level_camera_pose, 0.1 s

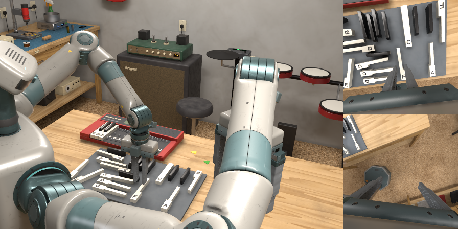R 162 504 672, 0 100 0, 63 0 -78, 128. L -100 848 1186, 0 100 -1, 92 0 -38, 24. Base. Camera 1776, 1 44 90, 100 -2 0
R541626418500600500563500422128 L475712546500600499592500462024 B500500500

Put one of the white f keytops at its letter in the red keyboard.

L475714546
